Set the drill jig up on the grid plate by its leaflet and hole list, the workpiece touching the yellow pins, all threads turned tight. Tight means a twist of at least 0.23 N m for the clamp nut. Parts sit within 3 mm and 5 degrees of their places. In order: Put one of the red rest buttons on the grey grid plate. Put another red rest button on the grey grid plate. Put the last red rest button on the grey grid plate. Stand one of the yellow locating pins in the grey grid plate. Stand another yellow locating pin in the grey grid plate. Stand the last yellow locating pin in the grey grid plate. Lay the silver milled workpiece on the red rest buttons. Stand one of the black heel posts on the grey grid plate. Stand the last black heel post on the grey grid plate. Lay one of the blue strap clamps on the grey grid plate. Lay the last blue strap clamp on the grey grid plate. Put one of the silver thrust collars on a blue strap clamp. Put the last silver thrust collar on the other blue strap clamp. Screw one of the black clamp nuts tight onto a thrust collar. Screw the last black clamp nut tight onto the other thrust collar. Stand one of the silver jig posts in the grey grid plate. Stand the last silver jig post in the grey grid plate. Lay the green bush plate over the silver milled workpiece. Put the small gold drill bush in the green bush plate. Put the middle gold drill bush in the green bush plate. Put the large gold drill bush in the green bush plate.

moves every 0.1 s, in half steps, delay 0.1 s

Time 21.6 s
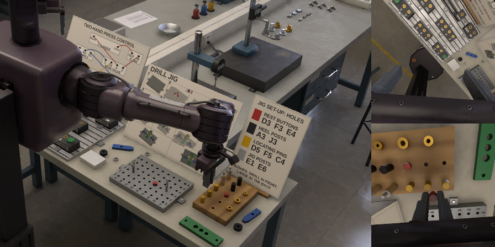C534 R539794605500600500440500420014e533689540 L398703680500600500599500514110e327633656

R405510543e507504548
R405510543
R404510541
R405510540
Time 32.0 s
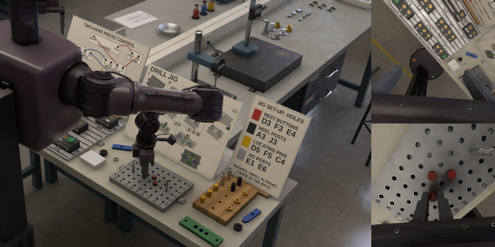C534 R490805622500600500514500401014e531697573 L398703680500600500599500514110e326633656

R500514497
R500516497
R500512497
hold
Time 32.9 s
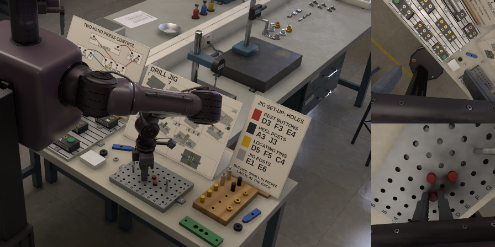C534 R490808622499600500514500401015e530699573 L398704680500600500599500514110e326633656

hold
hold
R500492500
R500478500
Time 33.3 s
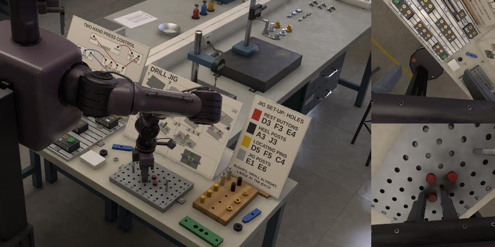C534 R490808622500600500514500401025e530698573 L398703680500600500599500514110e326633656

R503458497
R507440493
R525434485500500500503
R551440472
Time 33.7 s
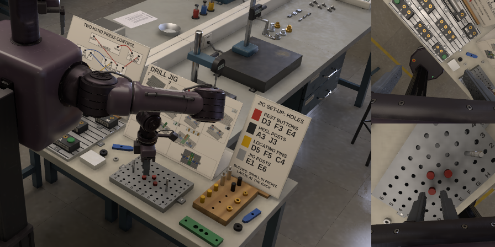C534 R493796620500600500514500401025e533693568 L398704680500600500599500514110e326633656

R572458461e513462427
R585482454
R589498452
R589504452
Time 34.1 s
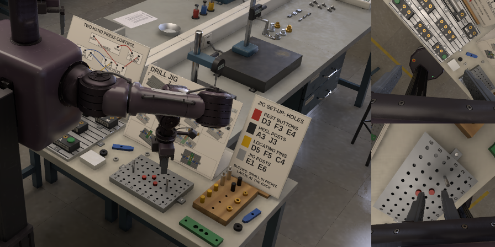C534 R509791612499600500514500401028e534687554 L398703680500600500599500514110e326633656

R588504453
R588504453
R586506455
R584510455
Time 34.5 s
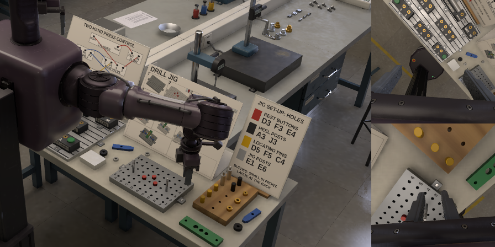C534 R529792602499600500514500401028e533686539 L398703680500600500599500514110e326633656

R564518464
R536528479
R514526491
R501512499
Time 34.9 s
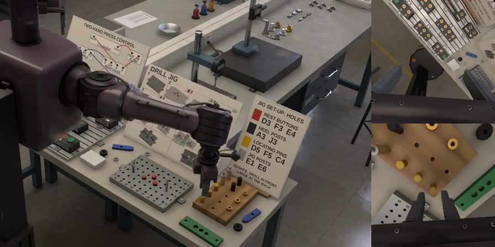C534 R541798596499600500514500401028e532687535 L398703680500600500599500514110e327633656

hold
hold
hold
hold
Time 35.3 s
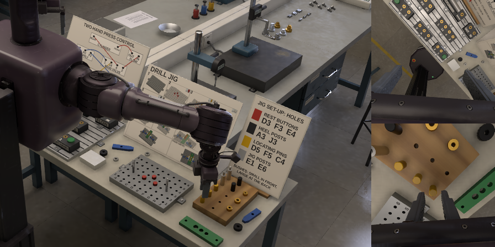C534 R541798596499600500514500401028e532687535 L398703680500600500599500514110e326633656

hold
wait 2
R496508499
R494520500
R496526499
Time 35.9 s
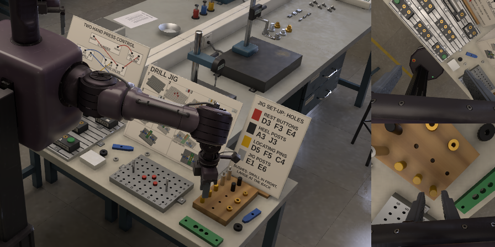C534 R541799596499600500514500401028e532687535 L398703680500600500599500514110e326633656

R497524500
R497516500
R497508500
hold
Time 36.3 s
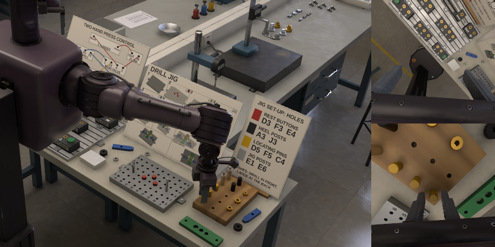C534 R541804596499600500514500401028e533689538 L398703680500600500599500514110e326633656

R497500497
R497498497500500500479
R499498499
hold
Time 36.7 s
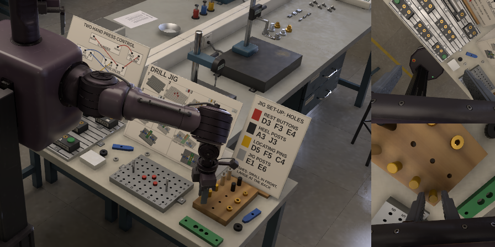C534 R540805596499600500514500401028e532689538 L398703680500600500599500514110e326633656

hold
hold
hold
R497494500
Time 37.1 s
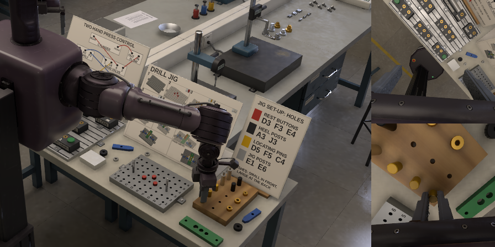C534 R541805596499600500514500401014e533689538 L398703680500600500599500514110e326633656

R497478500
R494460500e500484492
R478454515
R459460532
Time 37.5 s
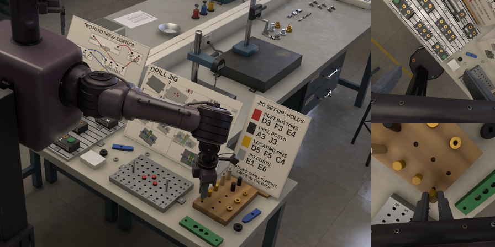C534 R539798597499600500514500401014e532687536 L398703680500600500599500514110e326633656

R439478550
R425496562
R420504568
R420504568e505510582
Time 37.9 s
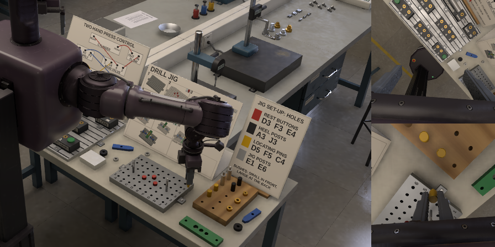C534 R526796608499600500514500401014e534687544 L398703680500600500599500514110e327633656

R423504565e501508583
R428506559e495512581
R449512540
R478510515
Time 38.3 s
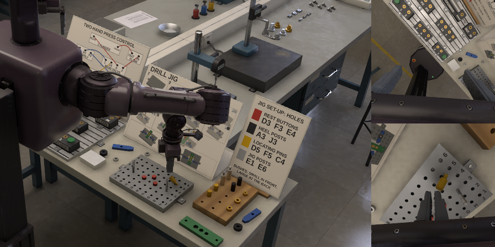C534 R509798623500600499514499401005e534691564 L398703680500600500599500514110e326633656

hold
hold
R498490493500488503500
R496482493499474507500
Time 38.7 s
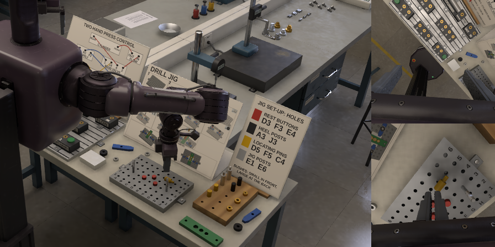C534 R509798623499600499518500402005e534691564 L398703680500600500599500514110e326633656

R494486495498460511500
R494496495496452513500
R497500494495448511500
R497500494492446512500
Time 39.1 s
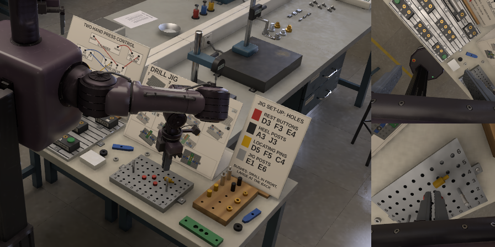C534 R508796622491599495551500414005e534689565 L398703680500600500599500514110e326633656

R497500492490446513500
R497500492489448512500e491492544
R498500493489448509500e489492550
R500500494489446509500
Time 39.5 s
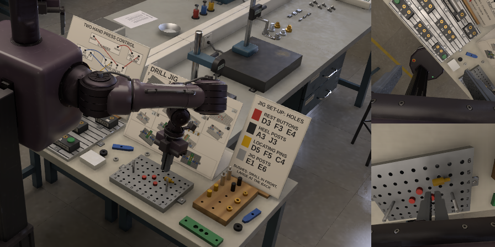C534 R508797621487597482581500441005e532688573 L398704680500600500599500514110e326633656

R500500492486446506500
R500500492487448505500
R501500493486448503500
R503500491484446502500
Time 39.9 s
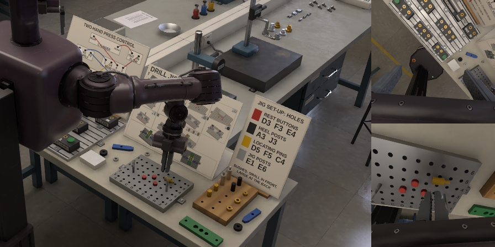C534 R508797619491595469597500474005e529687582 L398703680500600500599500514110e326633655

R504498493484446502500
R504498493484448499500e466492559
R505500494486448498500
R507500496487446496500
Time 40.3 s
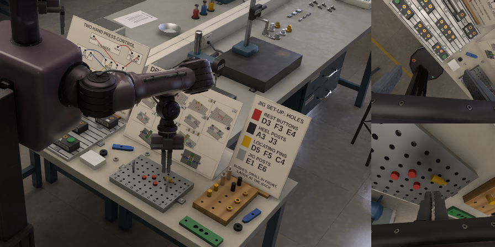C534 R509797618506590457599500515005e523686594 L398703680500600500599500514110e326633655

R507500496486446495500
R506498497486446492500
R507498498487448490500
R507500498488448492500
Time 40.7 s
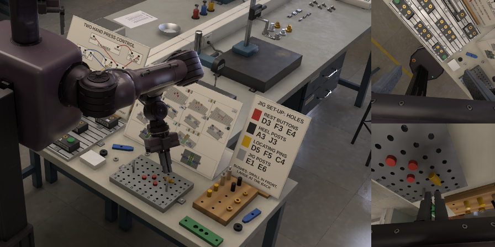C534 R511797618532584455581500558005e514686606 L398704680500600500599500514110e326633656

R507500498490448490500
R507500501491450489521
R506508500493460490500
R503514497496474493500
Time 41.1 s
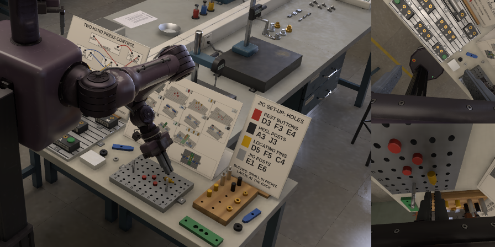C534 R512798619553578465555500584005e508686612 L398703680500600500599500514110e326633656

R500510497
hold
R501500499
hold
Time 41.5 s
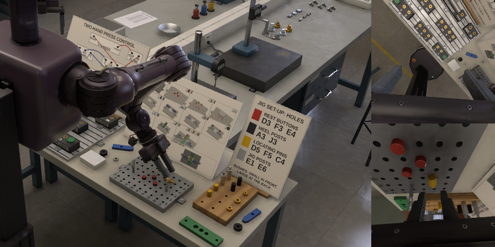C534 R512799619555577467551500586026e506688613 L398704680500600500599500514110e326633656

hold
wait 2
R501500496500498500500
R503500494
hold
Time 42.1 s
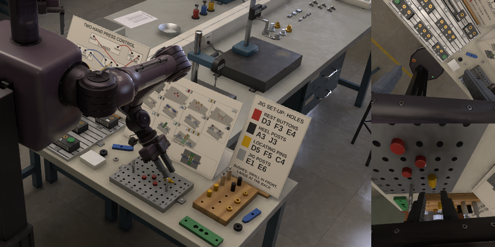C534 R513799619556577467550501587026e507688613 L398704680500600500599500514110e326633656

hold
hold
R500508497500506500500
R500518497500510500500
R500526497
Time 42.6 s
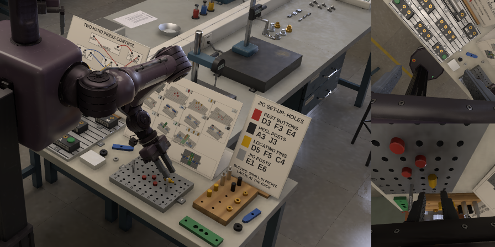C534 R513800618555576466552501586026e507688612 L398703680500600500599500514110e326633656

R500526497
R500520497
R500512497
R500506497
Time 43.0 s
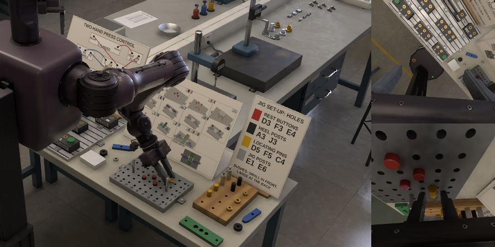C534 R513806618554576465554501584026e505693613 L398704680500600500599500514110e326633656

hold
hold
R500498497501500501482
hold
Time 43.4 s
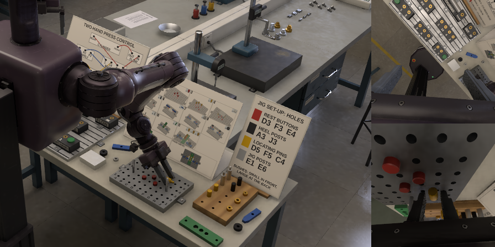C534 R513806618554577465554501584026e505693613 L398704680500600500599500514110e326633656

hold
R500500497
hold
hold
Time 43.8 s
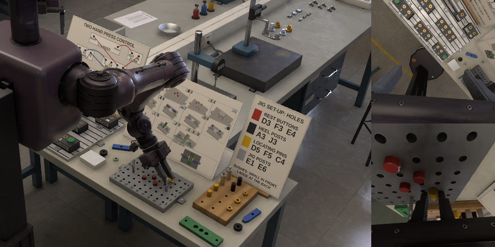C534 R513806618554577465554500584015e505693613 L398704680500600500599500514110e326633656

hold
hold
R501482499504500504500
R501468499507500510500
R500476500512502519500
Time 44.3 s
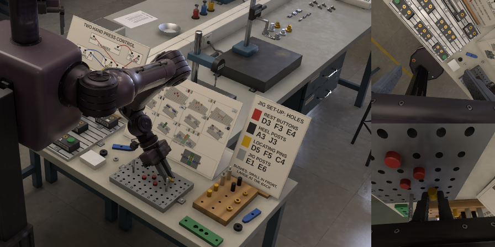C534 R513804619552579467554500584014e507691612 L398704680500600500599500514110e326633656

R496494499516502529500
R494500500519502532500e570490420
R493500502522502532500e572510400
R496500502522502532500e562514396
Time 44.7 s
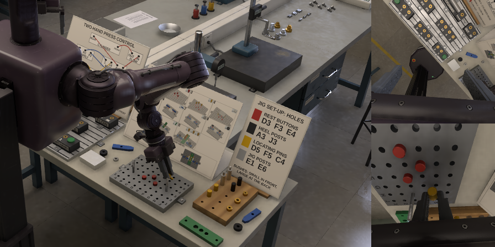C534 R512802619533591477555501584014e519685599 L398703680500600500599500514110e326633656

R494500503522502532500e552518392
R494498503522502532500e539516397
R494496503521502530500
R493498504521502530500
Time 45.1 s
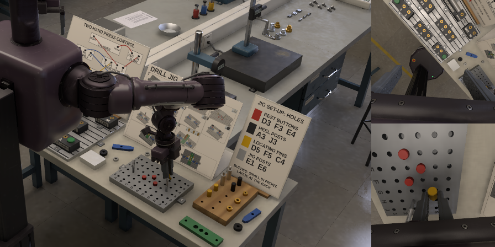C534 R511802620507600495556500583014e533688571 L398703680500600500599500514110e326633656

R495496506522502532500
R494496503522502532500
R494496503522502532500
R494498503522502532500
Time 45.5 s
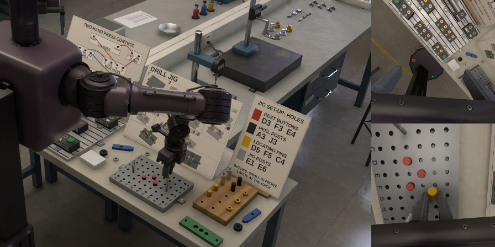C534 R510802621486599510557500582014e534688559 L398703680500600500599500514110e326633656

R493498502522502532500
R494496503521502530500
R494494503521502530500
R494494503524502530500
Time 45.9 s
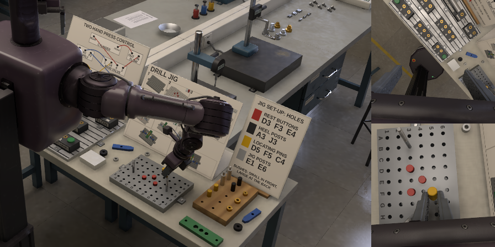C534 R509801622461588528559501581014e534690546 L398703680500600500599500514110e326633656

R494496503524502530500
R494496503522502532500
R497496503522502529500
R499504501518502522500
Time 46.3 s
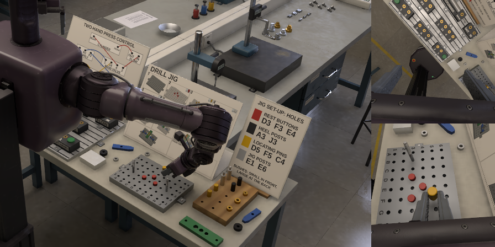C534 R508801623444572541560500580014e533693543 L398703680500600500599500514110e326633656

R499512501510502515500
R497508500504500507500
hold
R499498499
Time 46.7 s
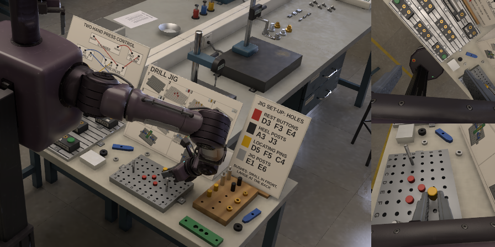C534 R508802624438564546560500580014e533696543 L398703680500600500599500514110e327633656

hold
hold
hold
R497498500
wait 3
R496502502
R494506503
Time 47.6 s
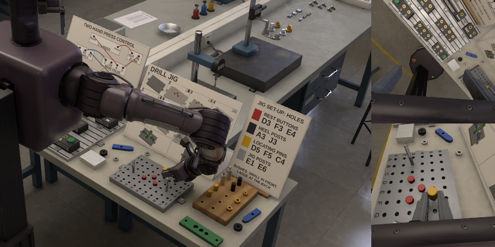C534 R508802624438564546560500580014e533696544 L398703680500600500599500514110e326633656

R496508502
R499508499
R497508497
R497510497
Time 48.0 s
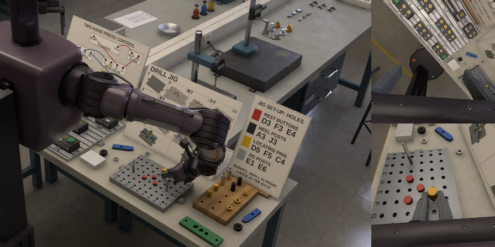C534 R508804624438564546560500580014e533698545 L398703680500600500599500514110e326633656

R499510499
R499506499
R499502499
hold
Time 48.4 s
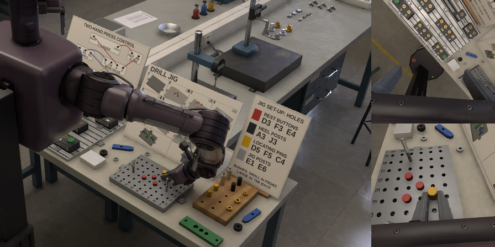C534 R508806624438564546560500580014e532699546 L398703680500600500599500514110e326633656

hold
R499500499500500500510
R499500499500500500508
hold
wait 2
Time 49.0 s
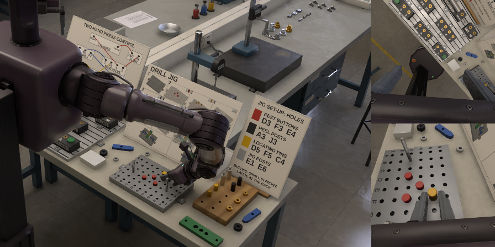C534 R508806624438564546560500580023e532699546 L398703680500600500599500514110e327633656

hold
R496486499
R496462499
R499458499
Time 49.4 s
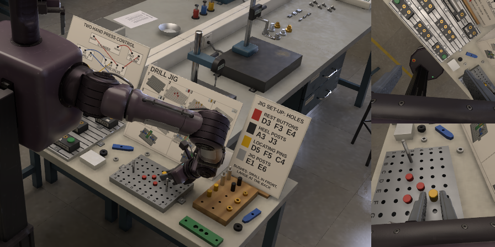C534 R507804624438564546560501580022e533698545 L398704680500600500599500514110e327633656

R499478499
hold
hold
hold
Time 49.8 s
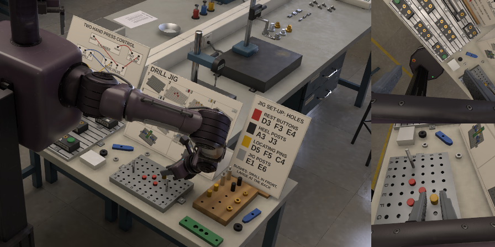C534 R508800624438564546560500580022e533695543 L398703680500600500599500514110e327633656

R517482491497506494500
R536468482491512489506
R545476479485520483500
R545492479480528478500
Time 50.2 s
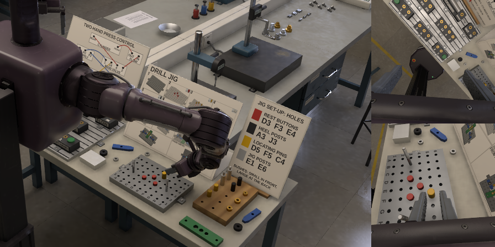C534 R513796622445569547565501576022e532693538 L398703680500600500599500514110e327633656

R545500479475530477500
R546500477474530478500
R546498477474530478500
R545498476472530480500
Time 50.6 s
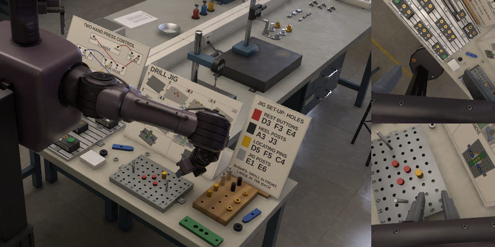C534 R525796616472587541583501556028e530688530 L398703680500600500599500514110e327633656

R543496475470530483500
R542496473468530484500
R540496475468530484500e511492532
R542496473468530487500
